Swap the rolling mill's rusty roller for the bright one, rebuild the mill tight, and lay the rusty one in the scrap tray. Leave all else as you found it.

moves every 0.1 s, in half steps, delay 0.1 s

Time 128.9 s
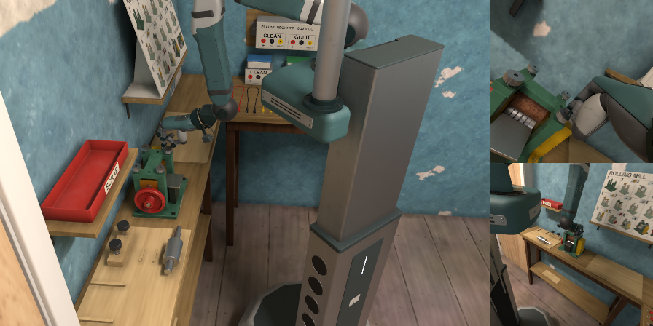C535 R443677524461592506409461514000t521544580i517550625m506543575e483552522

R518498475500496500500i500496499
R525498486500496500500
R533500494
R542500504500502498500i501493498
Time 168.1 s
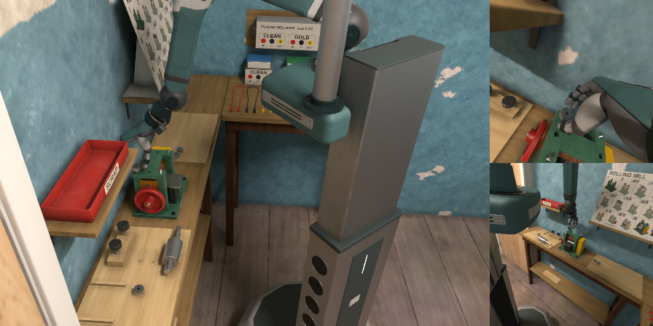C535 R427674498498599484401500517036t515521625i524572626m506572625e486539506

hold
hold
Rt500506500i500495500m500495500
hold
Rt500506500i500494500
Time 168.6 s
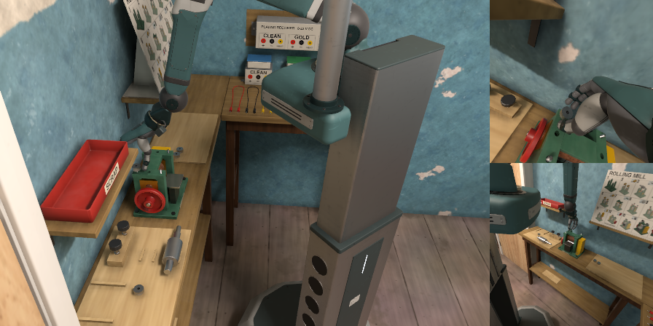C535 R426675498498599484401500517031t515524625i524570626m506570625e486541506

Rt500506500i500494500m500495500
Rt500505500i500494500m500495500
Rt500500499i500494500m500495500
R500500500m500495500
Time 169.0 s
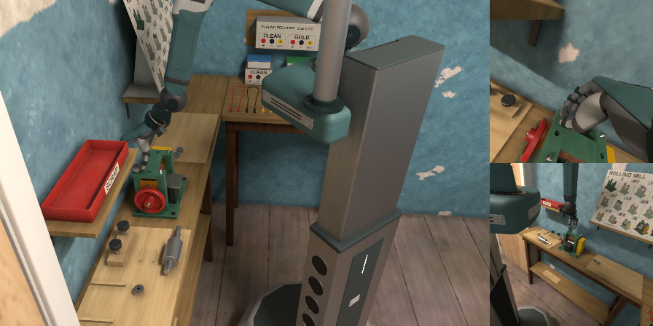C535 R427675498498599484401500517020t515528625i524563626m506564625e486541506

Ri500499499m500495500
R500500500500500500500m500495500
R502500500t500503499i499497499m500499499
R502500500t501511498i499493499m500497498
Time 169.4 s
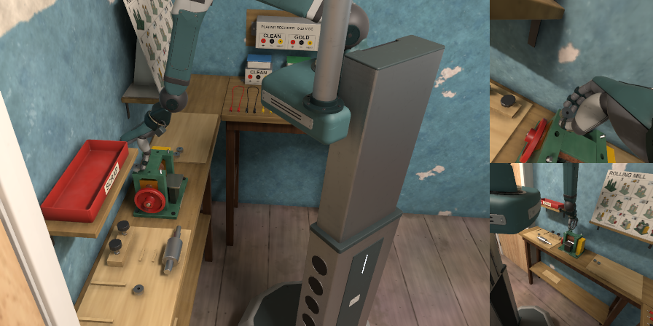C535 R426675498497599484401500517020t515526624i524562625m506560626e486541506

Rt501515497i499491498m500495497
hold
R500498498506492499500i499491498m499494498
R500498498512484499500
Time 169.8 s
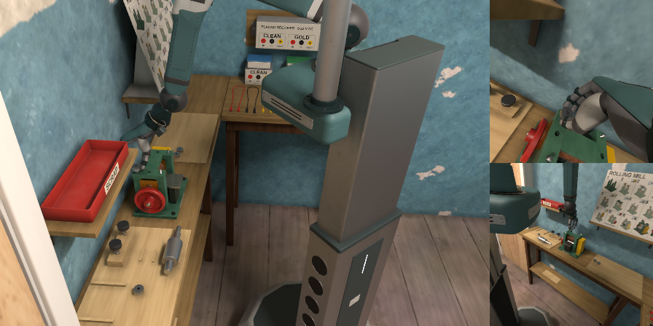C535 R427675498498599485401500516017t514529624i524561626m507560625e486541506

R500496498515480501500i498491497
R501496496516478500500
R501496498514480499500
R500494498512484499500t503514496
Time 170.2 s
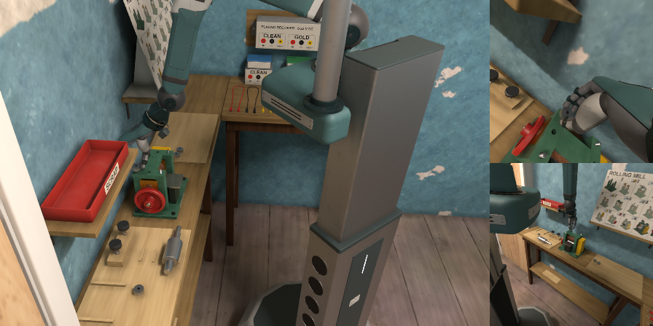C535 R426675498500600496400500500016t514529624i524561626m506560625e486540505

R500494498506490500500t503516496i498490497m500493497
Rt503517495i498489496
hold
R500500502t503518495
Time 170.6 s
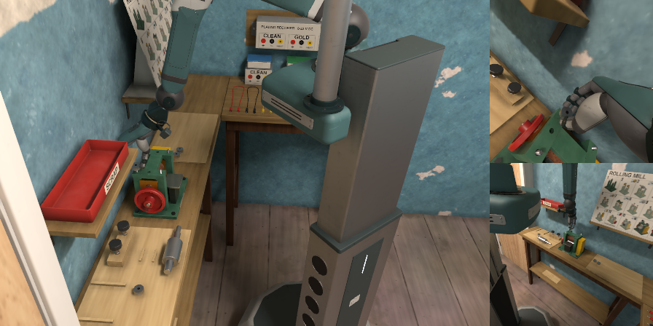C535 R426674497500600500400500494016t515529624i525560626m506559625e486539505

Rt503518494i497489496m500493497
hold
R505494495500498500500t503519494i497488496
R511484485500496502500
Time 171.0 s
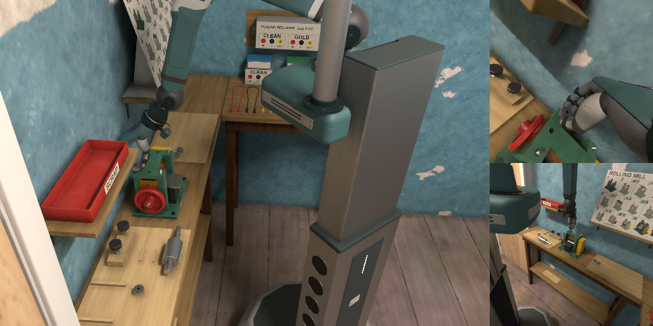C535 R427674497500600500400500494016t515529624i524561626m506559625e486539505

R524490465500492508500
R540510438499486513500
R546530421498482515500
R538542412497480513500
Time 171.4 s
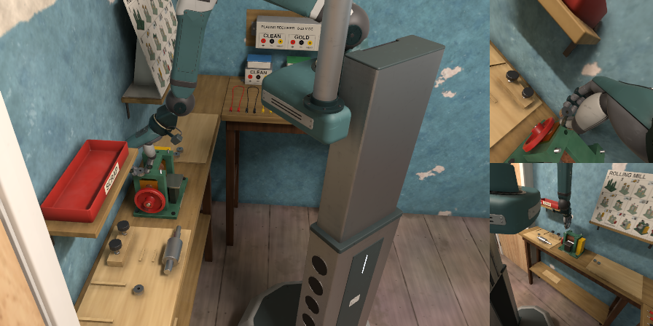C535 R433674488493600499401493486016t515529624i524561626m506559625e487538500

R524548407498480507500
R512552406499480502500
R499556405500482498500
R491556405501482496500
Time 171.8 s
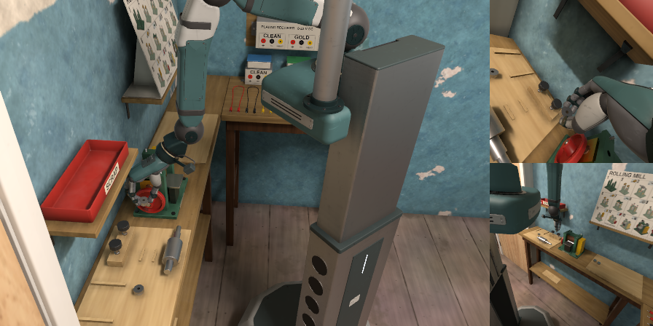C535 R436685468489599497405488472016t515529624i524561626m506559625e485548488

R487554406500484494500t501518494
R485550405500484494500
R486544402503484495500
R486538401503484495500
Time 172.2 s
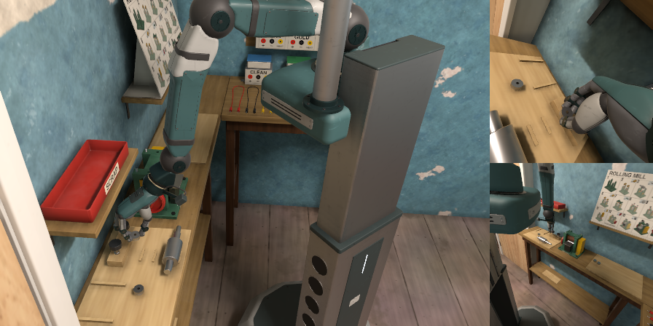C535 R433698447494600497409493460016t515529624i524561626m506559625e486562476

R484534401502484493500
R484530401502486493500
R488530417501488496500
R493534440501492498500
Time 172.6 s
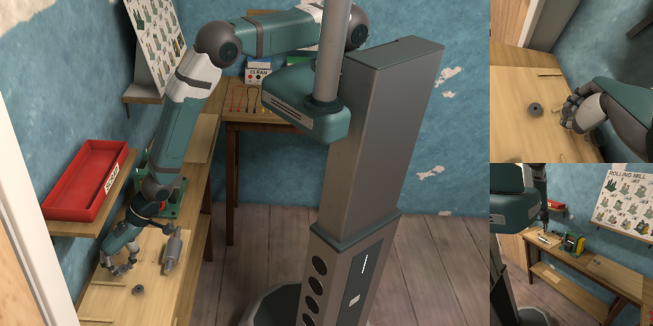C535 R429705426499600499414499449016t514529624i524561626m506559625e489574467

R496534466
R499528486500498500500
R501518496
hold
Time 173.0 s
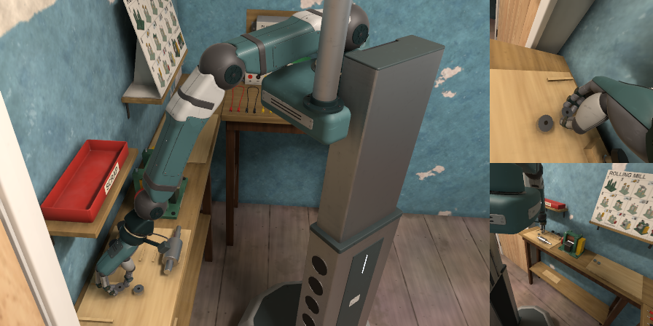C535 R428712420501600500415501447016t514529624i524561626m506559625e491585464

hold
hold
R500502502t502514496i499491497m500495498
Rt501505499i500497499m500498499
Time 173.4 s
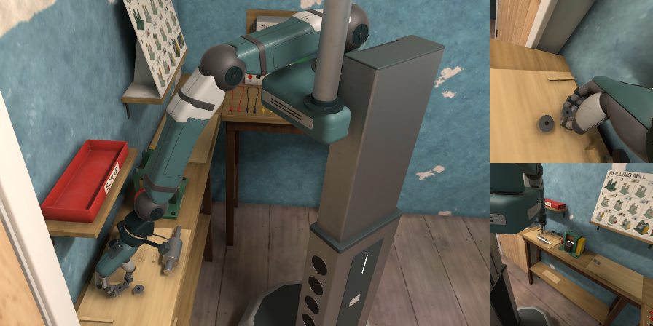C535 R428712420500600500415500447016t514529624i524560626m506559625e491586464

Rt500499500i500501500m500501500
Rt500497500i499503500m500503500
Rt500495500i499505500m500505500
Rt501492500i500512499m500512500
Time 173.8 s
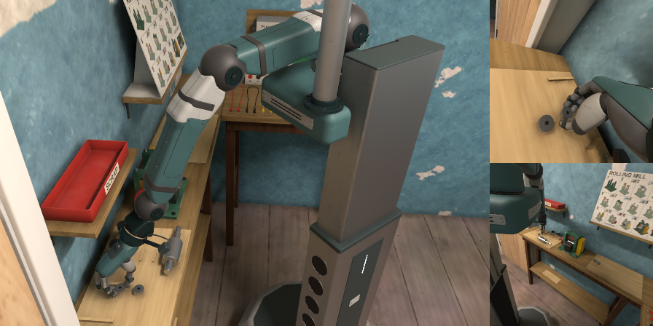C535 R429712420500600500415500447021t514526624i524562626m506561625e491586464

Ri500509500
Rt501499500i500505500m500506500
hold
hold
R502478508t500493500i500508500m500508500
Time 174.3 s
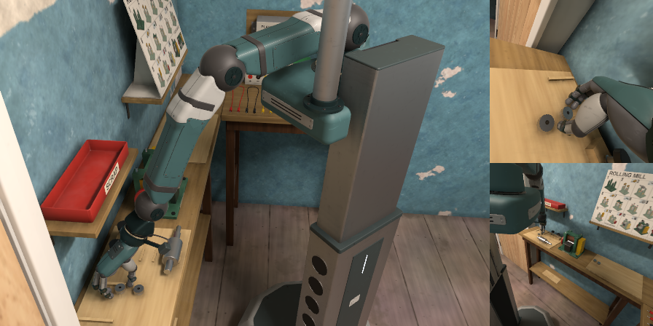C535 R429713420500600500415500447035t515521624i524572626m506572625e491586464

R505456521500502500500
R511450551498508500500
R517456578498512500500
R520458590500514500500
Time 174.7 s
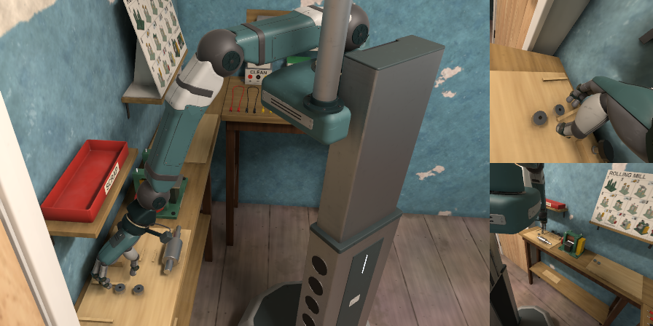C535 R430705425500600500414500449049t515515624i524579626m506579625e490576466

R521458594500514500500
R523456593500514500500
R525456593500516500500
R525452593500516500500
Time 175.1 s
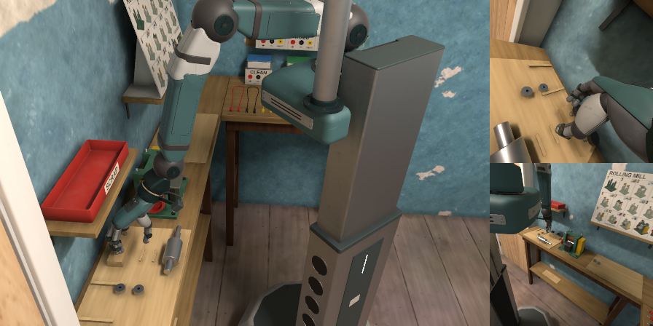C535 R435696445499600499409498458050t515514624i524579626m506579625e487561474

R524452589500514500500
R521456577500514500500
R519460567500512498500
R518460566501512498500
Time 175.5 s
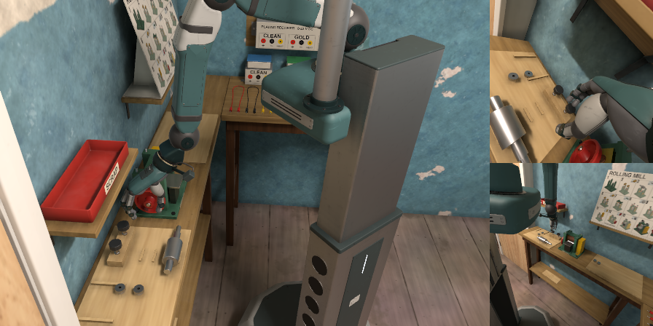C535 R440685463498600498405497469050t515514624i524579626m506579625e487548483

R518460572500514500500
R512462583500518500500
R505464596500522498500
R490476601500524498500
